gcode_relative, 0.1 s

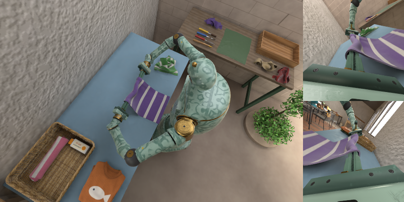R 489 -124 134, 0 100 -7, 71 5 70, 4. L 492 123 136, -1 -100 -6, -70 5 -71, 3. Base. Camera 268 528 1148, 5 -44 -90, -93 -36 12

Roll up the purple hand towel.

T1 G91 G1 X0.0 Y0.0 Z0.0 A-0.2 B2.1 C-0.2 S0.0
T2 G91 G1 X0.3 Y0.9 Z0.0 A0.1 B2.0 C0.2 S0.9
